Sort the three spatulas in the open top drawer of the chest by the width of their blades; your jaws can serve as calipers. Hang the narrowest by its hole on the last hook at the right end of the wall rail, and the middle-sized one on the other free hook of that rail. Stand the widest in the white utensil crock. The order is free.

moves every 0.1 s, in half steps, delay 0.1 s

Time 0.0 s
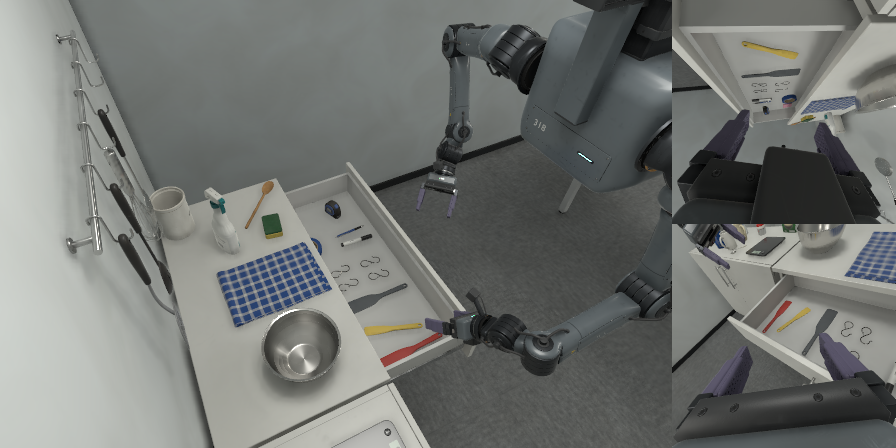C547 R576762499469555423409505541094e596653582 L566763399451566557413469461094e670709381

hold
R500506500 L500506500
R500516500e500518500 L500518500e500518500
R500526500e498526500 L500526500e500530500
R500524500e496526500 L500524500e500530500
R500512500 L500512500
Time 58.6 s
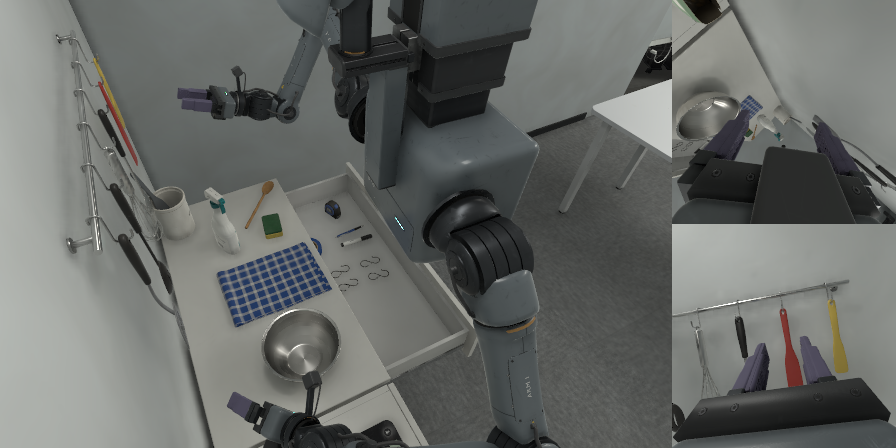C547 R396647499416463461458500591045e491614546 L454710323432554550438422500094e570695296

hold
hold
hold
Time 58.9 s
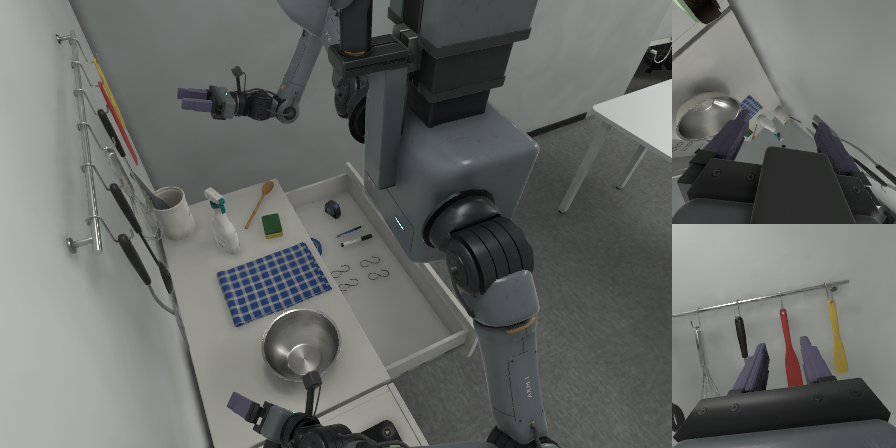C547 R396647499416463461458500591045e491614546 L454710323432554550438422500094e570695296

done
